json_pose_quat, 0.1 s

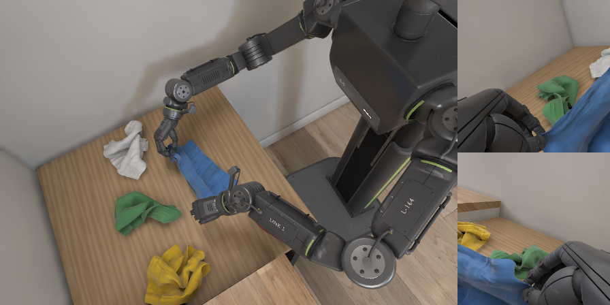R 619 -177 940, 2 52 -85, 95 25 18, 0, tips 14 38 102, 19 49 106, 5 48 105, -11 43 103, -24 44 92. L 593 31 940, 13 -32 -94, -98 9 -17, 0, tips 14 -38 102, 18 -49 106, 3 -45 104, -11 -42 102, -23 -44 92. Base. Camera 567 368 1802, -11 -48 -87, -92 38 -9
{"right": {"position": [0.619, -0.177, 0.940], "rotation": [0.151, -0.570, -0.776, -0.224], "gripper": 0.000, "thumb": [0.014, 0.038, 0.102], "index": [0.019, 0.049, 0.106], "middle": [0.005, 0.048, 0.105], "ring": [-0.011, 0.043, 0.103], "little": [-0.024, 0.044, 0.092]}, "left": {"position": [0.593, 0.031, 0.940], "rotation": [0.058, 0.653, -0.736, 0.169], "gripper": 0.000, "thumb": [0.014, -0.038, 0.102], "index": [0.018, -0.049, 0.106], "middle": [0.003, -0.045, 0.104], "ring": [-0.011, -0.042, 0.102], "little": [-0.023, -0.044, 0.092]}, "base": [0.000, 0.000, 0.000]}

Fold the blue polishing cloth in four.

{"right": {"position": [0.627, -0.182, 0.938], "rotation": [0.146, -0.552, -0.789, -0.225], "thumb": [0.018, 0.066, 0.084], "index": [0.017, 0.028, 0.096], "middle": [0.004, 0.039, 0.100], "ring": [-0.011, 0.043, 0.102], "little": [-0.023, 0.044, 0.092]}, "left": {"position": [0.594, 0.024, 0.939], "rotation": [0.050, 0.666, -0.724, 0.174], "thumb": [0.015, -0.051, 0.096], "index": [0.017, -0.036, 0.101], "middle": [0.004, -0.042, 0.103]}}
